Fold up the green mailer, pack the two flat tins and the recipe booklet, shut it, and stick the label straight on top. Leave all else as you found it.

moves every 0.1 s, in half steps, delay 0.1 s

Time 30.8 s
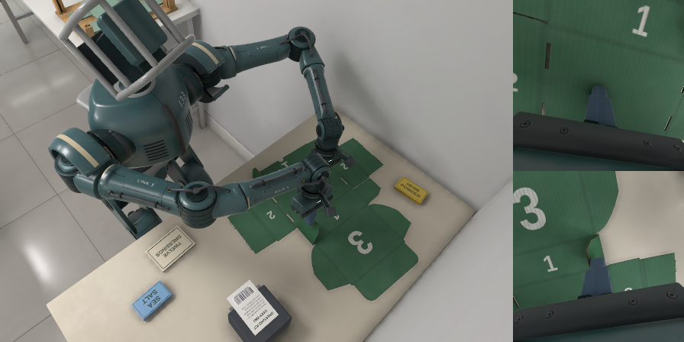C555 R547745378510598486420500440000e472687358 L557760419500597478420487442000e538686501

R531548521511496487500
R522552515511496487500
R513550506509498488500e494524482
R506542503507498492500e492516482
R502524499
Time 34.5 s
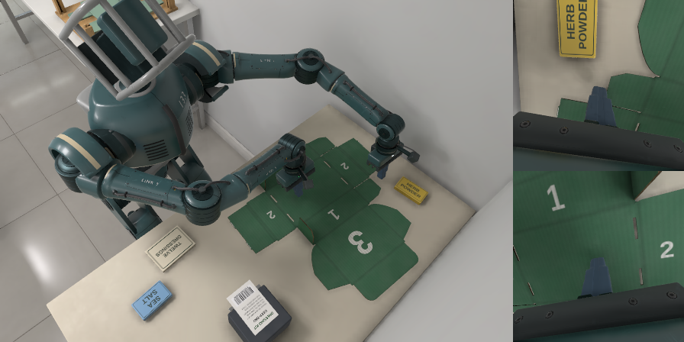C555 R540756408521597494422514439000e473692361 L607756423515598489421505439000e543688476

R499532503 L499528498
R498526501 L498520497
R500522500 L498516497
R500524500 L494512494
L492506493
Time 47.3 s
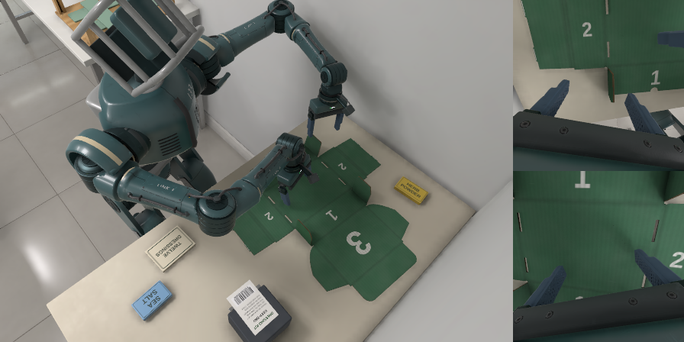C555 R539753414524597502451514414110e482689353 L560739456500599486403497475090e523681530

R499502550496438495500e508498520 L490502497503562497500
R500502552495436493500 L490502497503564497500
R500502552495436493500 L491502495503564497500
R500502552494438496500 L491500495504564498500
R500500552494438496500 L490500496506564498500e508492488
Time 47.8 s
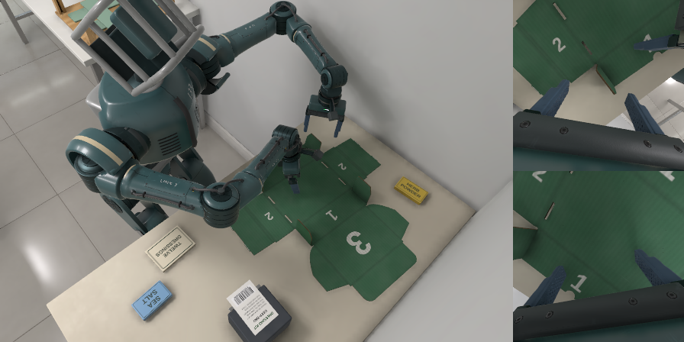C555 R539754428526596512508510401110e484690359 L557739455496599490406499533090e525681528

R500500552496436495500 L490502496505564496500e508494488
R499500550496436495500 L490500496503562497500e505494491
R499502546496442495500 L490506496503558497500
R499506535497458497500 L495528498501542497500
R500510522498474496500 L497552499502526499500
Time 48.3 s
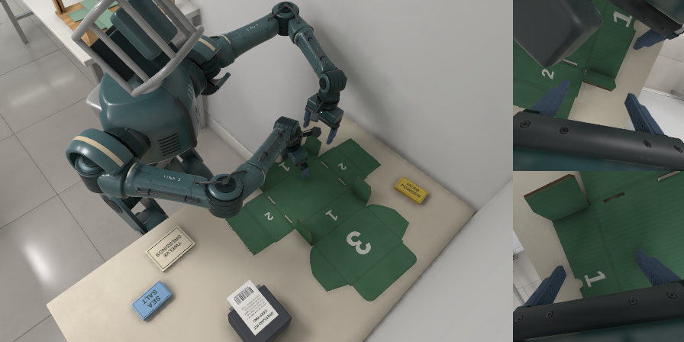C555 R538754441523595521557504418110e485692367 L555742454495600495435500576090e527681525

R501512508 L498560501500510500500
R501510502500498500500 L499554498
R500506500 L500532500500500500500
hold
L500500500
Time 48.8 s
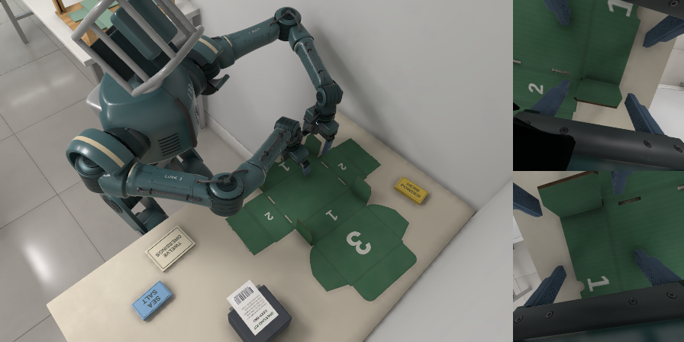C555 R539756442522595521561503421110e485694367 L555752454494600496439500579090e528684524

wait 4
L498498501
hold
hold
hold
R500514500e502500504 L501498497
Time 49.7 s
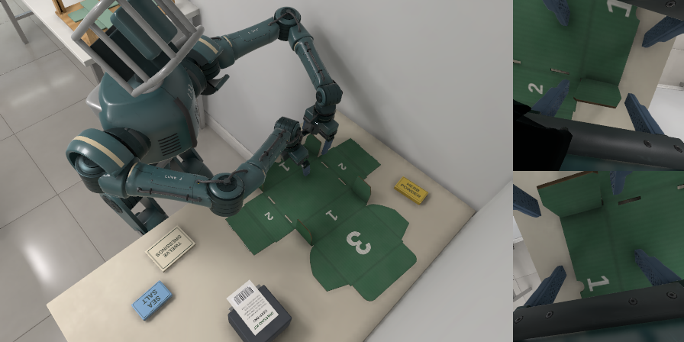C555 R539756442522595521560503420110e485694367 L554752454494600496439500579090e528684524

R498526501 L502498495e504496494
R499530503 L504498494e505492491
R499536503500498500500 L506500493
R499536503 L508500492
L514496488
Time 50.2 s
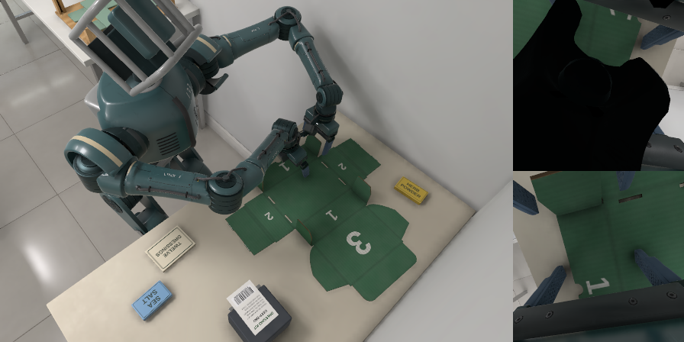C555 R538759442525595519560500420110e486693368 L555751452495600496439500579090e529683523

L515488485
L517478482
L524472473
L529474466
L536478457
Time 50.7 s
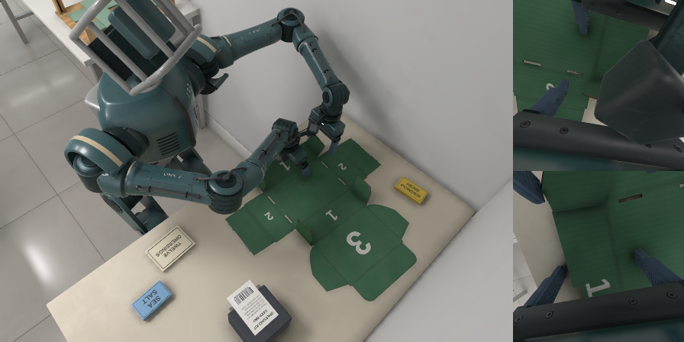C555 R538759442525595519560500420110e486693368 L559745447494600497439499579091e532681517

L541484453
L542496450
L541508453
L538518456e514498455
R499534503505498507460 L532528463
